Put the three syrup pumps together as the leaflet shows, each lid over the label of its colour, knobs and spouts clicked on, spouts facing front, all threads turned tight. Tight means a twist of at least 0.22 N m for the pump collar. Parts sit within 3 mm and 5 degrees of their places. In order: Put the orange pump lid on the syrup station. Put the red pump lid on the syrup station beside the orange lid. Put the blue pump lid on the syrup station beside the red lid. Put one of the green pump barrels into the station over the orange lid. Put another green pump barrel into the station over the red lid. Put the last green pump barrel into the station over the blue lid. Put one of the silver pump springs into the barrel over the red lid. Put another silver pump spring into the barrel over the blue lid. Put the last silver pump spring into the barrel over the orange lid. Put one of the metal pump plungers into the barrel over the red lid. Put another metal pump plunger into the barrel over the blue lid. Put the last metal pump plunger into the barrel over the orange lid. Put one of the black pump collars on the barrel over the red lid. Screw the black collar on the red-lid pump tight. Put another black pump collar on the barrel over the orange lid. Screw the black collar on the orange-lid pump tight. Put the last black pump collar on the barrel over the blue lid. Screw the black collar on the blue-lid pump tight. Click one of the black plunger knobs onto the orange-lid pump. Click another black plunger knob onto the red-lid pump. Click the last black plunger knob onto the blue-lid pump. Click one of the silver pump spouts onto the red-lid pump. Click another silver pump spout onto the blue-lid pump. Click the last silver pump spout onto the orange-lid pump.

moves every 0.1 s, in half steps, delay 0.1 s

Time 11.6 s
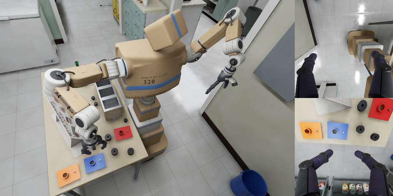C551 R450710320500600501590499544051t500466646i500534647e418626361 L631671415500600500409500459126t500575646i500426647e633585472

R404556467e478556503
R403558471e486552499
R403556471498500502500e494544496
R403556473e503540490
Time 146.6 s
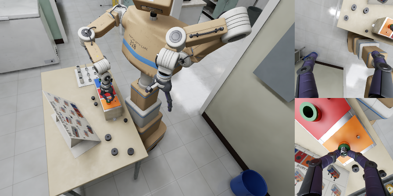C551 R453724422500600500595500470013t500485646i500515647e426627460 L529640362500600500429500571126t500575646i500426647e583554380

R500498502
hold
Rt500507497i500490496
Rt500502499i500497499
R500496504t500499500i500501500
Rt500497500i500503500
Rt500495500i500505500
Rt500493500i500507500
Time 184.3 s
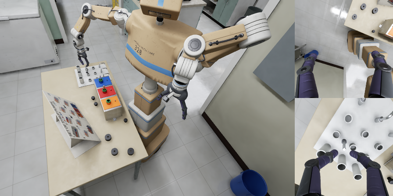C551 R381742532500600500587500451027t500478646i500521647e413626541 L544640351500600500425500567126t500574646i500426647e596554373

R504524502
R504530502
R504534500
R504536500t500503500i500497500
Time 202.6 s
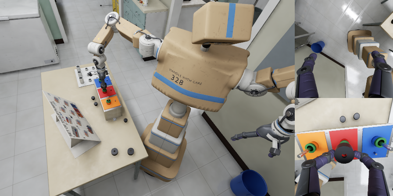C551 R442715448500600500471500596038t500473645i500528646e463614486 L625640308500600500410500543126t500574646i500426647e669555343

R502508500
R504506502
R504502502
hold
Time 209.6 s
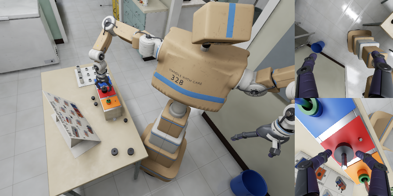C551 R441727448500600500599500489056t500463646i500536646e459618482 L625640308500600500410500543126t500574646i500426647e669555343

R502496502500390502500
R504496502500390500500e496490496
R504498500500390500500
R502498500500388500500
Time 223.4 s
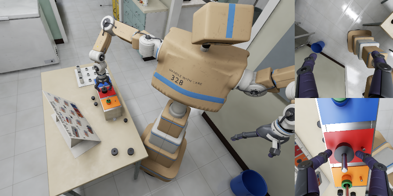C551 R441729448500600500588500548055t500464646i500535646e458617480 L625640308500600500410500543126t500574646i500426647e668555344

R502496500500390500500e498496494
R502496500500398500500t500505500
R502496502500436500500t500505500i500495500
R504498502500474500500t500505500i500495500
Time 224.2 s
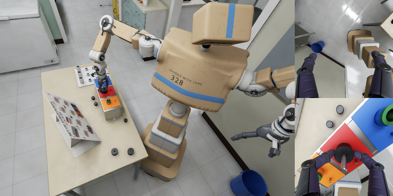C551 R441729448500600500537500593041t500471646i500529647e457616479 L625640308500600500410500543126t500574646i500426647e668555344

R502498500500526502500t500526490i500463484
R502498500500534502500t500527489i500462483
R502498500498536500500t500527490
R502498502498536500500t500526490
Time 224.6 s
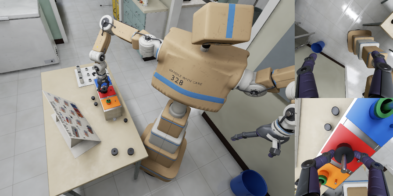C551 R441729448500600500554500584038t500473645i500528646e457616479 L625640308500600500410500543126t500574646i500426647e669555344

R504498502500540500500
R504498500500562500500e506508504
R504498500500590500500
R502498500500602500500e508510508
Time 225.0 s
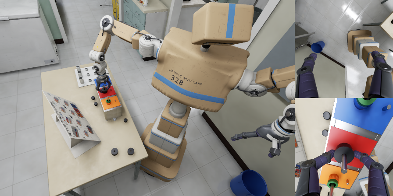C551 R441729448500600500582500558038t500473645i500528646e457617480 L624640308500600500410500543126t500574646i500426647e668555344

R502498502500606500500
R502498500500606500500
R502498500500604500500e506510506
R502498500500606500500
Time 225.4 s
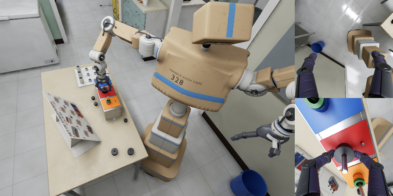C551 R441729448500600500599500485038t500473645i500528646e459618481 L625640308500600500410500543126t500574646i500426647e668554343

R502498502500604500500e510516509
R502498500500606500500
R502498500500608500500
R502498500500604500500e508514506
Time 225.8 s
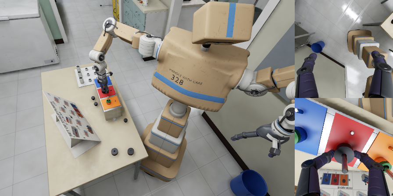C551 R441729448500600500562500421038t500473645i500528646e460621483 L625640308500600500410500543126t500574646i500426647e668554343

R502498500500606500500
R502498500500604500500
R502498500500600500500e510518507
R502498500500576500500
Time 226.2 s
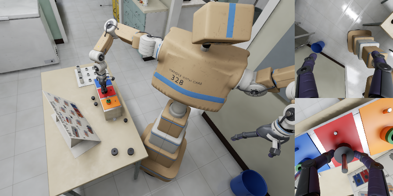C551 R441729448500600500482500402038t500473645i500528646e462625484 L625640308500600500410500543126t500574646i500426647e668555343

R502498500500550500500
R500498500500538500500
R500498500500534500500
R500498500500526500500
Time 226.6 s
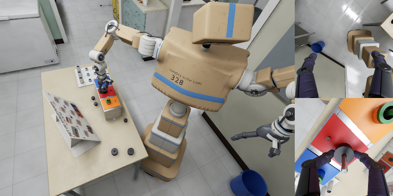C551 R441729448500600500453500412038t500473645i500527646e463626485 L625640308500600500410500543126t500574646i500426647e668555343

R502498500500488500500
hold
hold
hold
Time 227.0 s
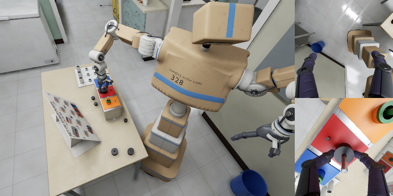C551 R441729448501600500457500410038t500473645i500528646e463626484 L625640308500600500410500543126t500574646i500426647e668555343

hold
R502496500500514500500t500529488i500459480
R502496500500526500500t500530488i500458479
R502498502500522500500i500457479
Ri500458479
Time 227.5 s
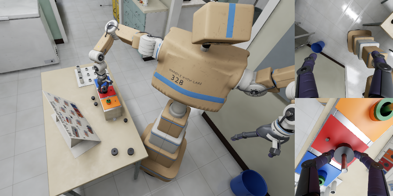C551 R441729448501600500448500415038t500473645i500527646e463626485 L624640308500600500410500543126t500574646i500426647e668555343

hold
hold
R502496500t500516495i500477492
Rt500501500i500499500
Rt500498500i500502500
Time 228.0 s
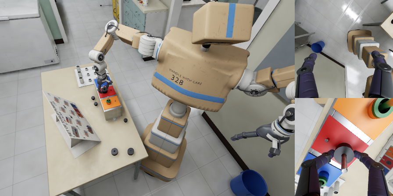C551 R441729448501600500447500415039t500472646i500528646e463626485 L625640308500600500410500543126t500574646i500426647e668555343

Rt500496500i500504500
R504496500t500493500i500508500
Rt500492500
Rt500495500
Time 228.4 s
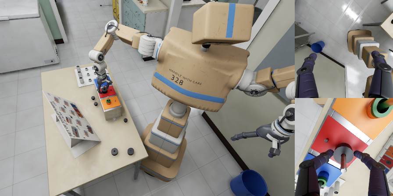C551 R441729448501600500446500416050t500466646i500533646e463626485 L624640308500600500410500543126t500574646i500426647e668555343

hold
hold
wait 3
R502482498500496502500e508504506
R506462494500492502500
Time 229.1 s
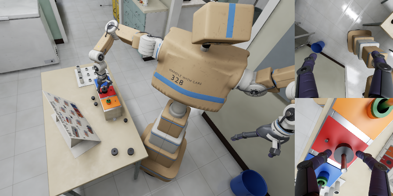C551 R441729448501600500446500416057t500463646i500536646e464626485 L624640308500600500410500543126t500574646i500426647e668555343

R517442475500484500500
R531430454500474500500t500499500i500502500e481466485
R542428426500462500500e462456468
R555434407500452498500e443458441
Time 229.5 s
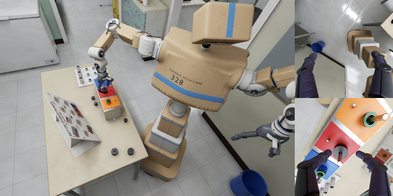C551 R444719443500600500456499410057t500463646i500536646e463623485 L625640308500600500410500543126t500574646i500426647e668555343

R562460395502448498500
R566488390500442500500
R564514387500436500500
R564532391500432498500
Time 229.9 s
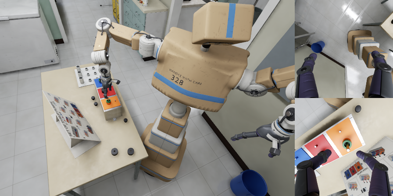C551 R456710422499600500491500400059t500462646i500538646e450618469 L625640308500600500410500543126t500574646i500426647e668555343

R564548391500428498500
R562554395498430500500
R562558395498428500500e503536342
R562558395498426500500
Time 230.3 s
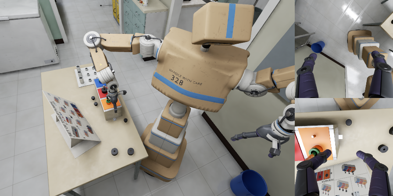C551 R470722397500600501547501412059t500462646i500538646e443625427 L625640308500600500410500543126t500574646i500426647e669555344

R560558397498430500500
R562560395498430500500
R560556397498434500500
R558556399498440500500e570536392
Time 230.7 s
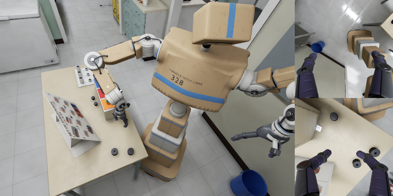C551 R483735375500600501584501446059t500462646i500538646e453634401 L625640308500600500410500543126t500574646i500426647e669554344

R558558397498444500500
R556556401498448500500
R553554411498458500500
R542550428498470500500
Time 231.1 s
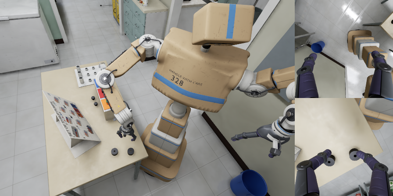C551 R494746356500600501598500479059t500462646i500538646e466640385 L625640308500600500410500543126t500574646i500426647e669555344

R527538453498482502500
R513526475498490502500
R504514492
hold
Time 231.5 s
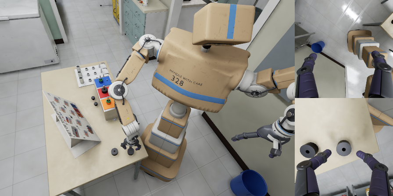C551 R501756344499600500600501495059t500462646i500538646e481647377 L625640308500600500410500543126t500574646i500426647e669555344

hold
hold
R500498502
hold
R500502502
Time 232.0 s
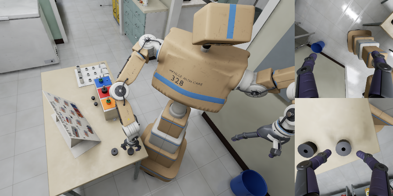C551 R500756344499600500600501495059t500462646i500538646e481647377 L625640308500600500410500543126t500574646i500426647e669555344

R498508502
R498514502
R500520502
R500522502
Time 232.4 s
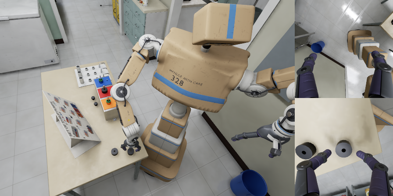C551 R500759343499600500600501495059t500462646i500538646e483649377 L625640308500600500410500543126t500574646i500426647e669555344

R498524502
R500520502t500505500i500495500
R500516502
R500510504t500505500
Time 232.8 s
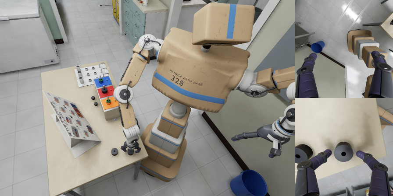C551 R500764343499600500600501495053t500465646i500535646e487653378 L625640308500600500410500543126t500574646i500426647e669555344

Rt500505500i500496500
Rt500505500i500496500
R500496502500500498500t500505500i500496500
Rt500505500i500496500
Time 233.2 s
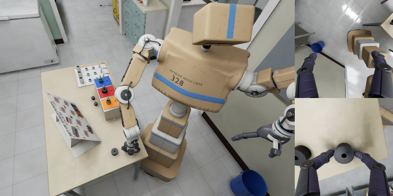C551 R500765344499600500600501495045t500470646i500532646e488653378 L625640308500600500410500543126t500574646i500426647e669555344

Rt500501500i500500501
Rt500507498i500488498
Rt500515495i500476493
Rt500521492i500467487
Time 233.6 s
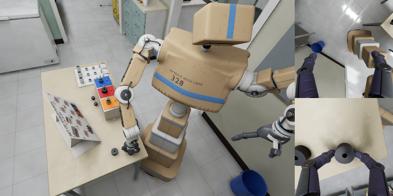C551 R500765343500600500600500495041t500472646i500530647e487653378 L625640308500600500410500543126t500574646i500426647e669555344

Rt500521493i500469488
Rt500522493i500468488
R498498504
hold
R498498504
R498498504
hold
R500496504 L500496504
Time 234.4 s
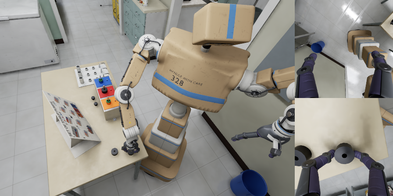C551 R500765344500600500600500495038t500474646i500529646e487653378 L625640308500600500410500543126t500574646i500426647e669555344

R500486502e502500508 L500486504e494488498
R500472502e501498518 L500472504e494472498
R498462504e501492522 L498462504e494462496
R498464506e503490520 L498464504e494464494
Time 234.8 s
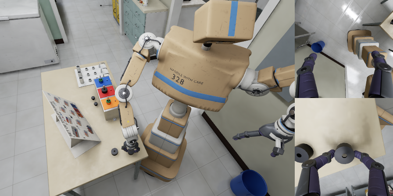C551 R500761343500600500600500495038t500474646i500529646e487653380 L625637308500600500410500543126t500574646i500426647e669552344

R500476504e505500518 L498476504e496476494
Re505508514
R500498504
hold
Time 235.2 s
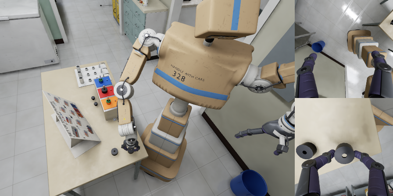C551 R500758344500600501600500495038t500474646i500529646e487653384 L625633308500600500410500543126t500574646i500426647e669547344

hold
R489488509498496500500 L500496504
R477480519498492500500
R460466534500480500500
